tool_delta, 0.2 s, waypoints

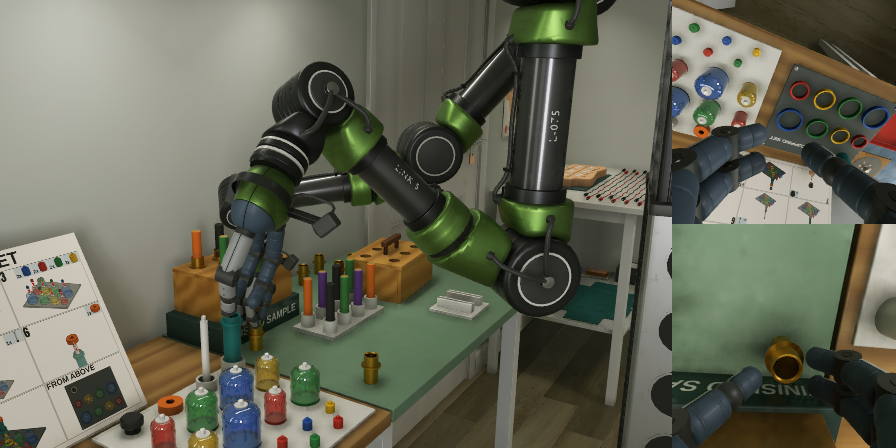R -150 489 1211, -4 99 -10, -37 -10 -92, 31, tips 0 -25 145, 12 24 146, -12 24 147. L -109 270 725, -28 96 3, -29 -5 -95, 25, tips 0 21 145, 12 -21 146, -12 -20 146. Base. Camera 554, 0 25 97, 100 0 0

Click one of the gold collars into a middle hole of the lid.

R500499516500500500491t500507500i500492500m500492500 L500500500500500500499t500500500i500500500m500500500 B500500500
